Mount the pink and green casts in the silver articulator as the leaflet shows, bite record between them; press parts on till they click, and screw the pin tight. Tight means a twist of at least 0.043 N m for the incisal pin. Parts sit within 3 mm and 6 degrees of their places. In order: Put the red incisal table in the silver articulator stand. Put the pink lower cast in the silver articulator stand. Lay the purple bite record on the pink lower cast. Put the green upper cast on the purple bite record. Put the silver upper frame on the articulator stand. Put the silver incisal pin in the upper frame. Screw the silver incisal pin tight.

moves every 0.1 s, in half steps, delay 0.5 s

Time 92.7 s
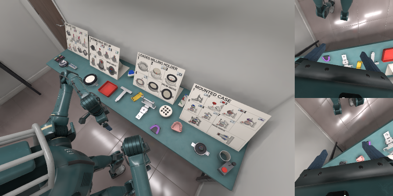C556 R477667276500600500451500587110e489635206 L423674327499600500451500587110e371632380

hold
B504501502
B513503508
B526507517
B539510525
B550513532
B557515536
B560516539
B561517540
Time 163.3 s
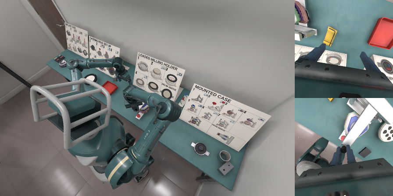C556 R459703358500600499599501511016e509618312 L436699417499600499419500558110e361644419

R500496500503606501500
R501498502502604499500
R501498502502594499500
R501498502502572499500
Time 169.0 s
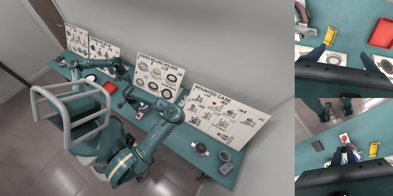C556 R459703358501600499437501578016e517634314 L436699417499600499419500558110e361644419

R503500501502612499500
R503500501502612499500
R502498499502612499500e479466495
R500498500502610499500
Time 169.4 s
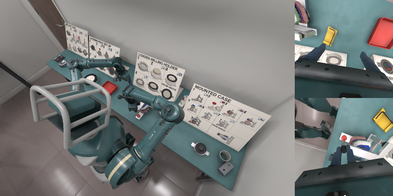C556 R459703358501600499512501599016e515629314 L436699417499600499419500558110e361644419

R500498500502610499500
R500498500502610499500e471460492
R500498500503610501500
R500498500503610501500
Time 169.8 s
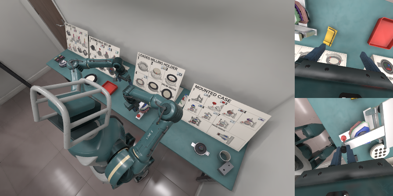C556 R459703358500600499580501560016e512623313 L436699417499600499419500558110e361644419

R500498500503610501500
R501498502502598499500
R501498502500576500500e466472495
R501496502501558502500
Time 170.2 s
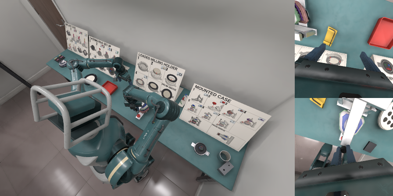C556 R459704358500600499599500483016e507616312 L436699417499600499419500558110e361644419

R501498502502546499500
R500498500502542499500
R500498500502540499500
R500498500501540502500
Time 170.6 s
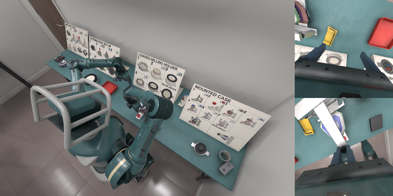C556 R459704358500600500559499419016e500609310 L436699417499600499419500558110e361644419

R500498500503540501500
R501498502502540499500
R500498500500542500500
R498498501501532502500
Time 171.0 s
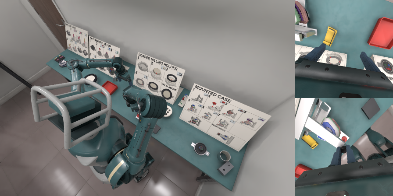C556 R459704358500600500524500403016e495605310 L436699417499600499419500558110e361644419

hold
R501498502502504499500
hold
hold
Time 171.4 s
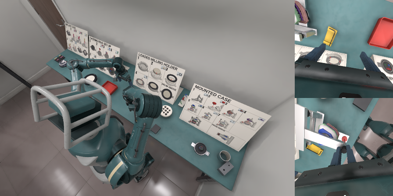C556 R459704358501600500499500400017e491602309 L436699417499600499419500558110e361644419

R501498502501514502500
R501498502501526502500
R501498502502522499500
hold
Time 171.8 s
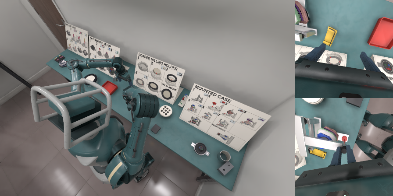C556 R459704358501600500481500402017e489601309 L436699417499600499419500558110e361644419

hold
R499498503503516501500
R499498503503528501500
R499498503502522499500
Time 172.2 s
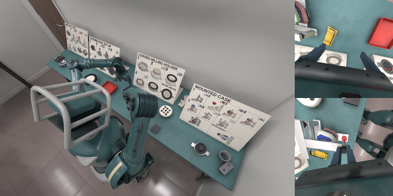C556 R459704358500600500474500403017e488601309 L436699417499600499419500558110e361644419

hold
hold
R501498502501500502500
R503498501501498502500
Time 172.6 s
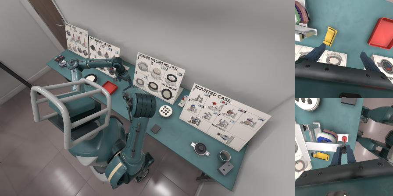C556 R459704358501600500464500407017e486600308 L436699417499600499419500558110e361644419

R504500500
R504500500502496499500
hold
hold
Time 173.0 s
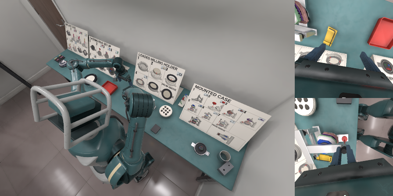C556 R459704358501600500456500410016e484599308 L436699417499600499419500558110e361644419

hold
hold
hold
hold
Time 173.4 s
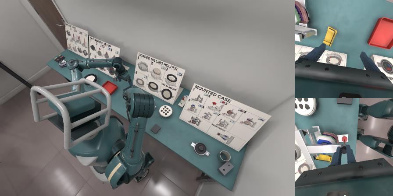C556 R459704358501600500457500410016e485599308 L436699417499600499419500558110e361644419

hold
R500498500500500500515
R500498500500500500513
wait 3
R500494500
R499482498500498500540
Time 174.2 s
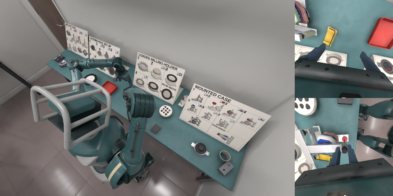C556 R459703358500600500457500410027e486599308 L436699417499600499419500558110e361644419

R491466487500486500540
R482456473500470500540
R471446461500454500540
R463442454500444500540
R465446453500444500540
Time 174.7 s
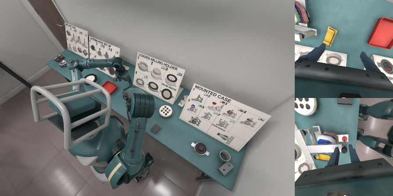C556 R459703358501600500457500410029e486599308 L436699417499600499419500558110e361644419

R471456461500454500539
R480470474498468501500
R487482484498480501500
R494494492
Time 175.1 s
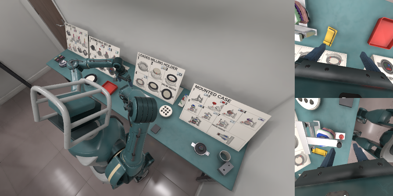C556 R456694353500600500477501403061e488596301 L436699417499600499419500558110e361644419

R498498496500498500500
hold
hold
hold
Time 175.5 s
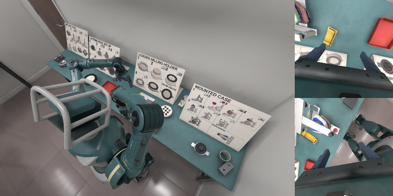C556 R450684345500600501510501401097e492593294 L436699417499600499419500558110e361644419

hold
hold
hold
hold
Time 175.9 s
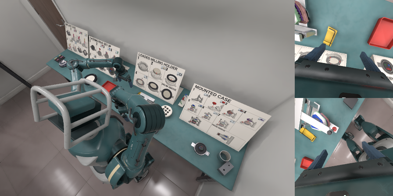C556 R449683344500600501515501401109e492593293 L436699417499600499419500558110e361644419

hold
hold
hold
hold
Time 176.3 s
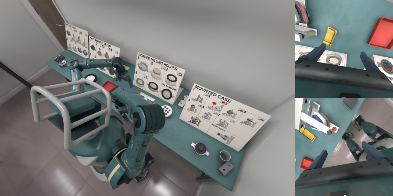C556 R449683344500600501514501401109e493593293 L436699417499600499419500558110e361644419

hold
hold
hold
hold
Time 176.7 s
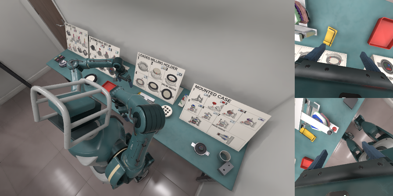C556 R449683344500600501514501401109e493593293 L436699417499600499419500558110e361644419

done
